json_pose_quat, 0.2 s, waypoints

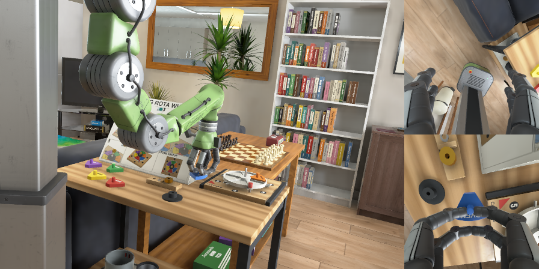R 385 -441 68, -1 1 -100, 75 -66 -1, 6, tips 18 -13 131, 18 10 131, -18 6 129, -18 -6 129. L 409 222 190, 0 0 -100, 37 -93 0, 126, tips 18 74 147, 18 -74 147, -18 -74 147, -18 74 147. Base. Camera -671 -316 422, 97 -10 -20, -9 -99 9
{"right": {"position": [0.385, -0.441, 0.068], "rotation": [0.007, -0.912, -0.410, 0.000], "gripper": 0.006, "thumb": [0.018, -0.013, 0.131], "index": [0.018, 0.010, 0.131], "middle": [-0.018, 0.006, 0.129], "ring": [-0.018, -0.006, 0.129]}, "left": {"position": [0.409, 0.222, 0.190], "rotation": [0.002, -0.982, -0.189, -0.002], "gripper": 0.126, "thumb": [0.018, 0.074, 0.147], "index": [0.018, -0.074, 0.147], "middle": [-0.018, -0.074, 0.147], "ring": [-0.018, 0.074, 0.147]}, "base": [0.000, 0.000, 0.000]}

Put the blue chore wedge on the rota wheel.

{"right": {"position": [0.391, -0.504, 0.071], "rotation": [0.003, -0.937, -0.350, 0.000], "gripper": 0.000, "thumb": [0.018, -0.003, 0.125], "index": [0.018, -0.006, 0.121], "middle": [-0.018, -0.006, 0.122], "ring": [-0.018, 0.005, 0.122]}, "left": {"position": [0.409, 0.221, 0.190], "rotation": [0.003, -0.982, -0.189, -0.002]}}
